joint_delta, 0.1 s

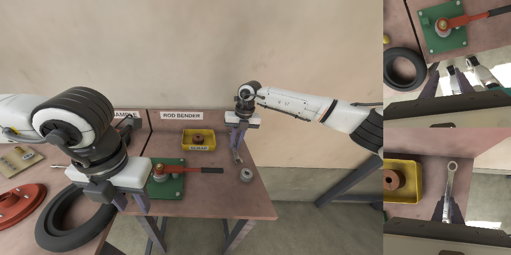R joints 90 42 -91 78 -89 89 -129, 547 -272 33, 0 0 -100, -26 -97 0, 17. L joints 108 36 -92 128 -74 88 -103, 311 106 110, 0 0 -100, -26 -97 -1, 50. Torso joints 290. Base. Camera 156 -13 453, 79 -12 -60, -15 -99 0

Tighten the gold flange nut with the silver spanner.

R522458512502513528566483 B500500500
